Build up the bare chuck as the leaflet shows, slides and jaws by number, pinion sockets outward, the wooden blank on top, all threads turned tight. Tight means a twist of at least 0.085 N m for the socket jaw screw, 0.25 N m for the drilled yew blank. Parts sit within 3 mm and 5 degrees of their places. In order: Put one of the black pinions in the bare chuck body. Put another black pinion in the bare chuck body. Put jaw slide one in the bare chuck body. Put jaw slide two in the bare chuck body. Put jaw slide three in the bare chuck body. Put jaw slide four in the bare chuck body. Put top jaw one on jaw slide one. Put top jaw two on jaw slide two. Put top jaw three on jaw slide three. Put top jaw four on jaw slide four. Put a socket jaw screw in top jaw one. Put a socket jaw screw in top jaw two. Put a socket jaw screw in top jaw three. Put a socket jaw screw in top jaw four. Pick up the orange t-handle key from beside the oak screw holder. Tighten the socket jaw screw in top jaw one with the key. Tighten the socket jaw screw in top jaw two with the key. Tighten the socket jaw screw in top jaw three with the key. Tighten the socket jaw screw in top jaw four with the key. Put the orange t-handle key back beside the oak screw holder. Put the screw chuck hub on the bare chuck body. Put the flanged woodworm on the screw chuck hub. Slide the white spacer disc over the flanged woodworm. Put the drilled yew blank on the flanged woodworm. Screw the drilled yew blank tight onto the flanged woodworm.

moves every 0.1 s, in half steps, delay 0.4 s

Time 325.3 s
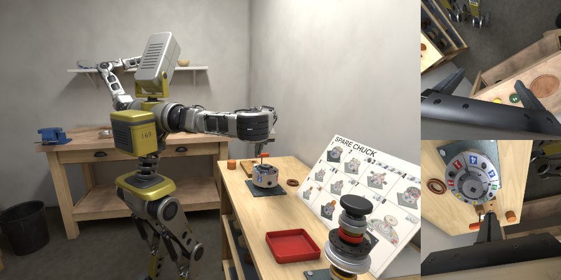C516 R555587481489591540403500475003e528534395 L420527591500600500422500562110e357489561

R500510497
R500502500
hold
hold
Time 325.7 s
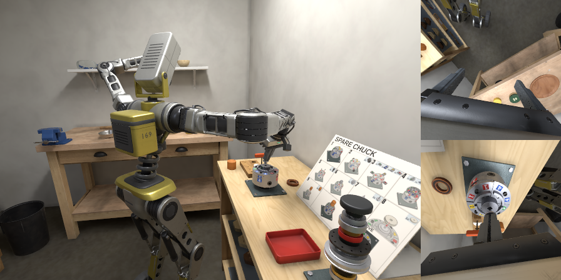C516 R560591473480591537412500453003e529535395 L420527591500600500422500562110e357489561

hold
R500502500499498502500
R500504500
R500508500
R500512500
R500514500
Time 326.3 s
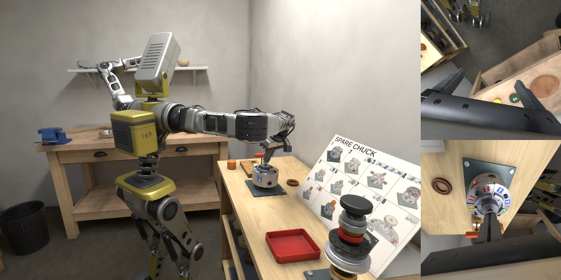C516 R560592473480591536412500452003e529535395 L420527591500600500422500562110e357489561

R500516500
R500510500
hold
hold
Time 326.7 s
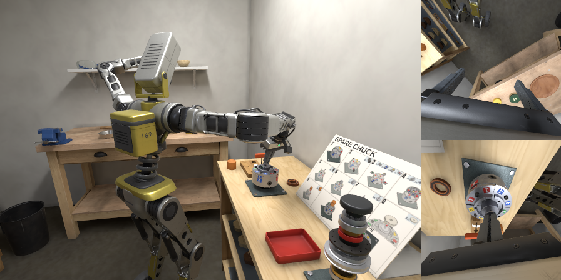C516 R560594473479591536413499451003e529535396 L420527591500600500422500562110e357489561

R500500500500500500511
hold
hold
hold
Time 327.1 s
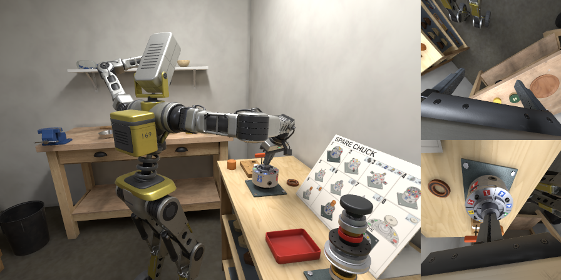C516 R560596473479591536413499451003e530535396 L420527591500600500422500562110e357489561

R500488500
R500468500
R501454514496506499500
R503454539491514495500
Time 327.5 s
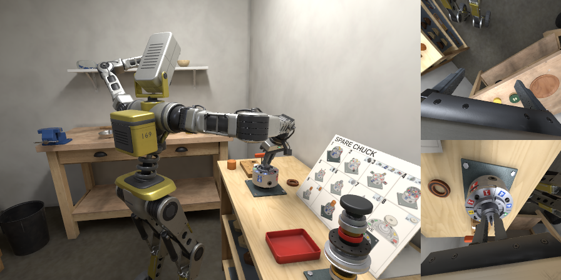C516 R560596473479591536413499451014e530535396 L420527591500600500422500562110e357489561

R504468572485524493500
R505486602481532492500
R503498616477536493540
R505502620477538493500
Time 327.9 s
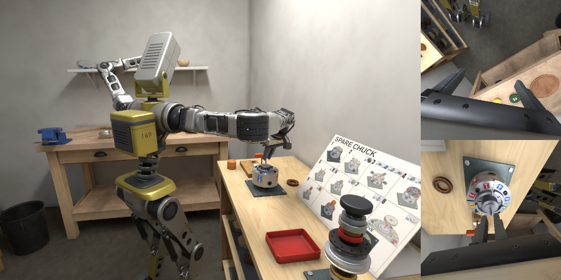C516 R560589475481592535411499454014e530535396 L420526591500600500422500562110e357489561

R503508616477538493500e569532641
R500520611477538496500e550526641
R500540592479534497500e532518625
R499568568482528500500e516522595
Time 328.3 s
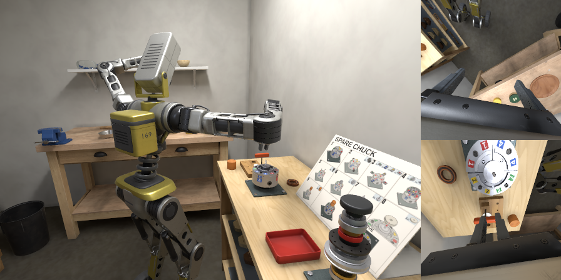C516 R561586500495598521402499479050e548542418 L420527591500600500422500562110e357489561

R500584540487522500500e505530562
R500590518492516501500
R499586504494510500500
R500572500496506499500
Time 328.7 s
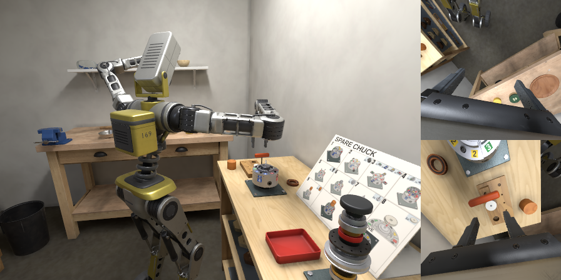C516 R561594519500600506400500503054e555547444 L420527591500600500422500562110e357489561

R500548497
R501522498500502500500
hold
hold
